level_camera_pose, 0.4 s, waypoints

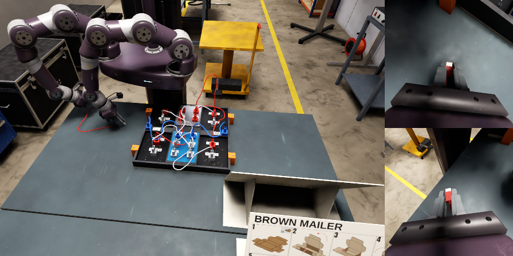R -506 795 1032, 62 65 45, 59 0 -81, 17. L -356 820 897, 41 91 11, 26 0 -96, 17. Base. Camera 837, 0 69 72, 100 0 0
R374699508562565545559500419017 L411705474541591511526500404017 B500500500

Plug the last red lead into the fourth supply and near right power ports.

R372698507560567544561498421000 L410700473539591510524500403000
